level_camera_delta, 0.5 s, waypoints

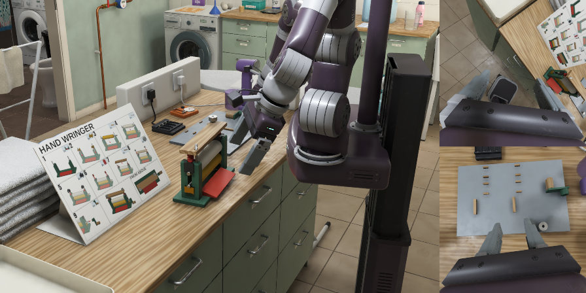R 116 708 1996, -45 86 24, 36 -7 93, 47. L 48 476 1045, -42 89 16, -18 -26 95, 94. Base. Camera 836, 0 40 92, 100 0 0

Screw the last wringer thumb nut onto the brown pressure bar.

R540537588501534518500 L500500500500500500500 B500500500
